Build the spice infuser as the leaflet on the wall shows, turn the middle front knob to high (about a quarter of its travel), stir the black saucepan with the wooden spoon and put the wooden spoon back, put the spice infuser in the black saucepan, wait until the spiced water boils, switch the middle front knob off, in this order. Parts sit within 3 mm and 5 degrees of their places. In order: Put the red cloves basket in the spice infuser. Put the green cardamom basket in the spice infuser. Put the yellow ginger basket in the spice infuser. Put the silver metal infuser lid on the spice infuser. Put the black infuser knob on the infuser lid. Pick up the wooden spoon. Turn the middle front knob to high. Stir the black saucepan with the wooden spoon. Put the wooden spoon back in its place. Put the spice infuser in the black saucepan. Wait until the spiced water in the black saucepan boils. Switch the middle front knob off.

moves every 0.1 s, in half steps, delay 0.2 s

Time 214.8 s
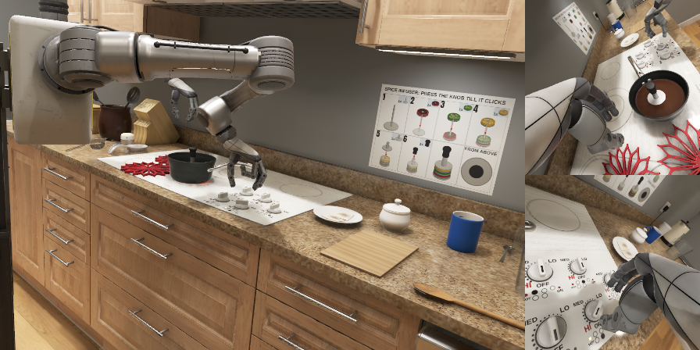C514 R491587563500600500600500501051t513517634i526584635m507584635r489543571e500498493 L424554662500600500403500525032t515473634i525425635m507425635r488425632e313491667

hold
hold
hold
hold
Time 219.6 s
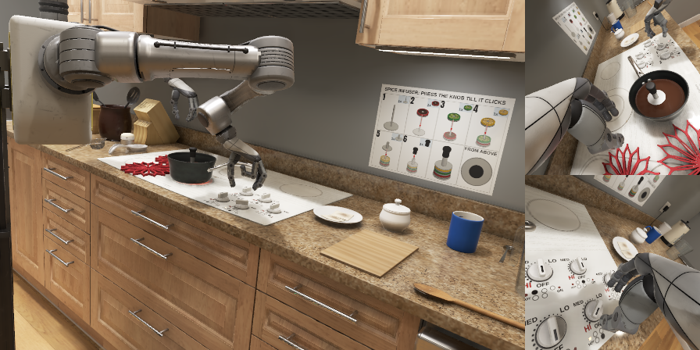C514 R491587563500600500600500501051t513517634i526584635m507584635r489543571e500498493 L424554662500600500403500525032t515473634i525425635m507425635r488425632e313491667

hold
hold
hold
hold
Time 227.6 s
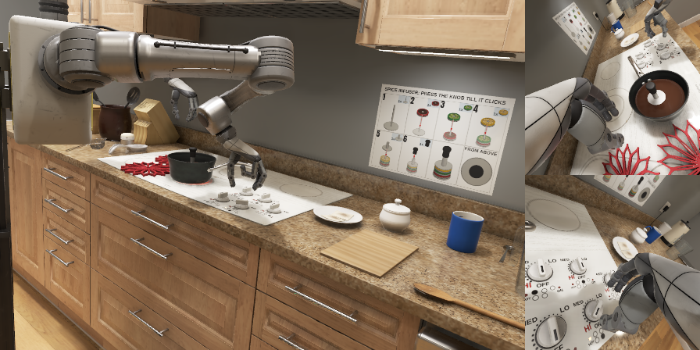C514 R491587563500600500600500501051t513517634i526584635m507584635r489543571e500498493 L424554662500600500403500525032t515473634i525425635m507425635r488425632e313491667

hold
hold
hold
hold
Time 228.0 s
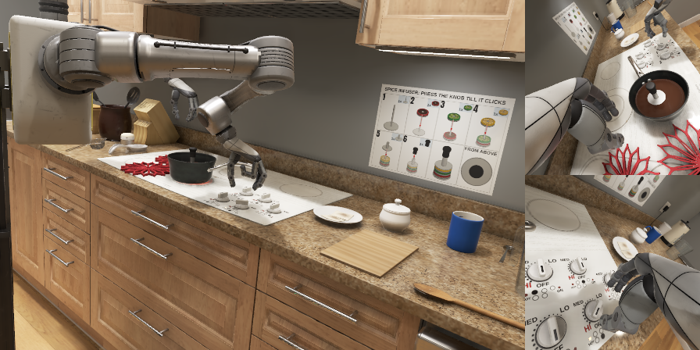C514 R491587563500600500600500501051t513517634i526584635m507584635r489543571e500498493 L424554662500600500403500525032t515473634i525425635m507425635r488425632e313491667

hold
hold
hold
hold
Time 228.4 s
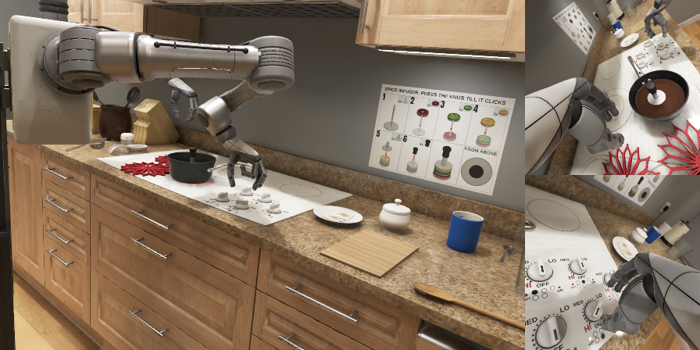C514 R491587563500600500600500501051t513517634i526584635m507584635r489543571e500498493 L424554662500600500403500525032t515473634i525425635m507425635r488425632e313491667

hold
hold
hold
hold
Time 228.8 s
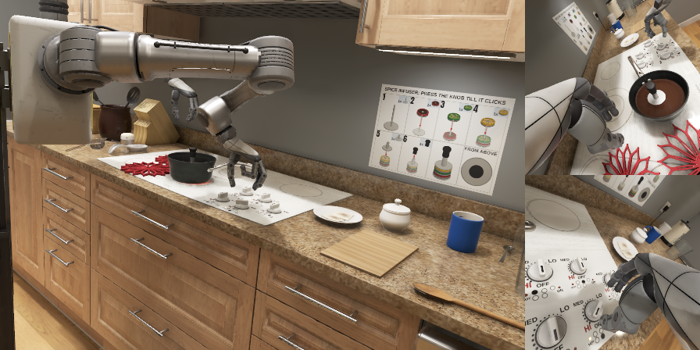C514 R491587563500600500600500501051t513517634i526584635m507584635r489543571e500498493 L424554662500600500403500525032t515473634i525425635m507425635r488425632e313491667

hold
hold
hold
hold
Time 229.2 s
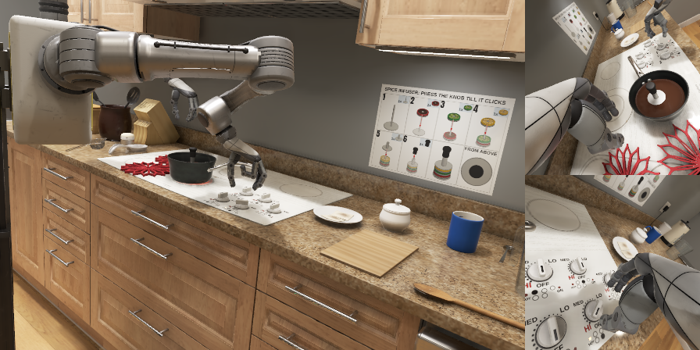C514 R491587563500600500600500501051t513517634i526584635m507584635r489543571e500498493 L424554662500600500403500525032t515473634i525425635m507425635r488425632e313491667

hold
hold
hold
hold
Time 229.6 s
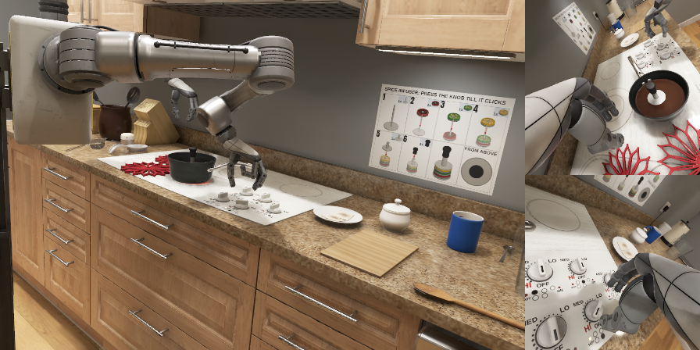C514 R491587563500600500600500501051t513517634i526584635m507584635r489543571e500498493 L424554662500600500403500525032t515473634i525425635m507425635r488425632e313491667

hold
hold
hold
hold
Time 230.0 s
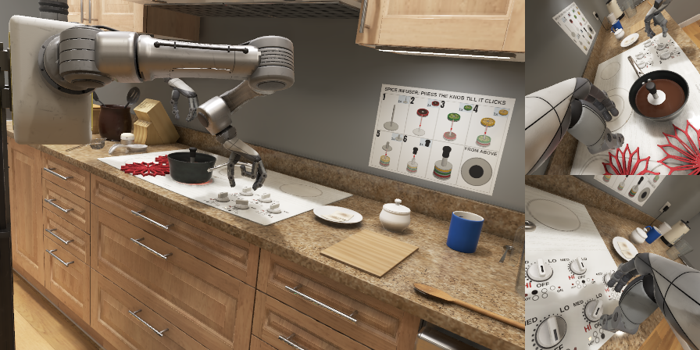C514 R491587563500600500600500501051t513517634i526584635m507584635r489543571e500498493 L424554662500600500403500525032t515473634i525425635m507425635r488425632e313491667

hold
hold
hold
hold
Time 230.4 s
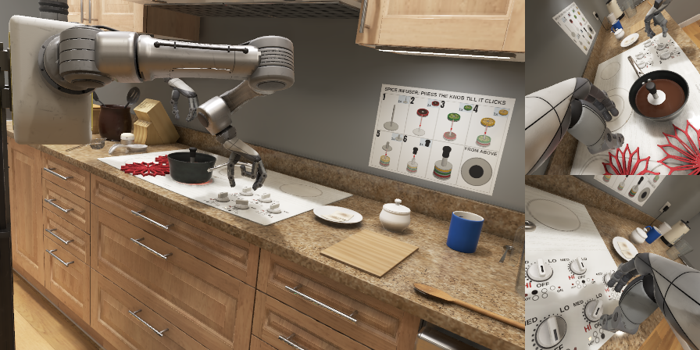C514 R491587563500600500600500501051t513517634i526584635m507584635r489543571e500498493 L424554662500600500403500525032t515473634i525425635m507425635r488425632e313491667

hold
hold
hold
hold
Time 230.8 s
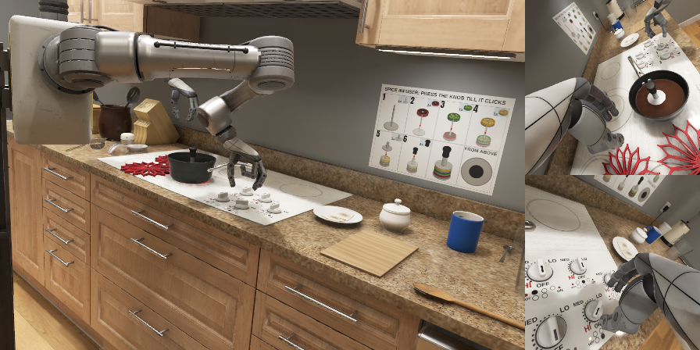C514 R491587563500600500600500501051t513517634i526584635m507584635r489543571e500498493 L424554662500600500403500525032t515473634i525425635m507425635r488425632e313491667

hold
hold
hold
hold
